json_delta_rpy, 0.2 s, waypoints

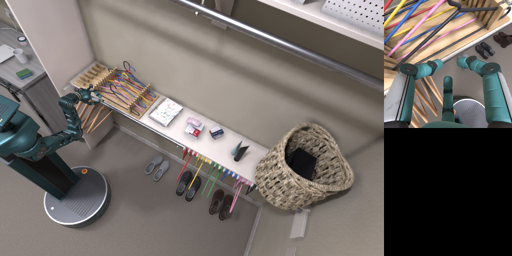R 65 508 1095, 36 62 -70, 54 -75 -38, 33, tips 0 -20 152, 24 14 152, -24 14 152. Base. Camera 938 -144 2320, -14 53 -83, 88 45 14

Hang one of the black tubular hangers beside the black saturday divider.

{"arm": {"position": {"x": -10.8, "y": 15.2, "z": 35.4}, "rotation": {"roll": -1.7, "pitch": 2.7, "yaw": -9.0}, "thumb": {"thumb_x": 0.0, "thumb_y": 0.1, "thumb_z": 0.0}, "index": {"index_x": -0.3, "index_y": -0.5, "index_z": 0.1}, "middle": {"middle_x": 0.1, "middle_y": 0.2, "middle_z": -0.1}}, "base": {"forward": 0.1, "left": 0.0, "turn_left": 0.0}}
